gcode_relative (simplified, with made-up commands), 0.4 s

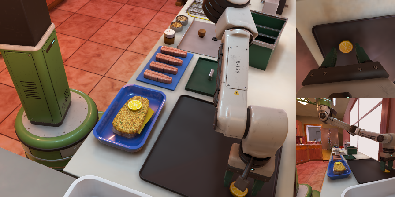R 680 -521 881, 0 0 -100, -97 22 0, 58. Base. Camera 497 -942 1559, -9 72 -69, 99 12 0

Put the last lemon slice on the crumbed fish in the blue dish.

G91 G1 X0.4 Y0.0 Z-12.2
